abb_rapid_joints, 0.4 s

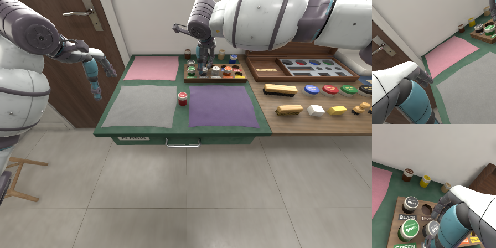R joints 134 28 -101 91 -121 83 -87, 889 -74 858, 0 0 -100, 89 -45 0, 43, tips 22 26 153, 29 90 154, 5 89 154. L joints 71 47 -12 123 46 -103 32, 698 321 895, 0 0 -100, -100 0 0, 119, tips 21 13 152, 30 -130 154, 6 -130 154. Torso joints 276. Base. Camera 254 1 1218, 62 1 -79, 2 -100 0
T_ROB_R: MoveAbsJ [133.7,28.5,-100.8,90.8,-120.6,82.9,-87.4], vmax, fine, tool0;
T_ROB_R: g_MoveTo 43.0;
T_ROB_R: Set_thumb [21.9,26.2,153.4];
T_ROB_R: Set_index [29.5,89.6,154.5];
T_ROB_R: Set_middle [5.3,89.5,154.3];
T_ROB_L: MoveAbsJ [71.4,46.6,-12.4,123.3,46.0,-102.7,32.4], vmax, fine, tool0;
T_ROB_L: g_MoveTo 119.0;
T_ROB_L: Set_thumb [21.3,13.5,151.9];
T_ROB_L: Set_index [30.0,-129.6,153.6];
T_ROB_L: Set_middle [5.8,-130.1,154.5];
Set_torso [276.1];
Set_base [0.0,0.0,0.0];

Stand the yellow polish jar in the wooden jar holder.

T_ROB_R: MoveAbsJ [135.3,28.4,-99.8,90.2,-119.0,84.1,-89.0], vmax, fine, tool0;
T_ROB_R: g_MoveTo 48.9;
T_ROB_R: Set_thumb [20.9,23.2,153.4];
T_ROB_R: Set_index [29.5,92.6,154.5];
T_ROB_R: Set_middle [5.3,92.5,154.3];
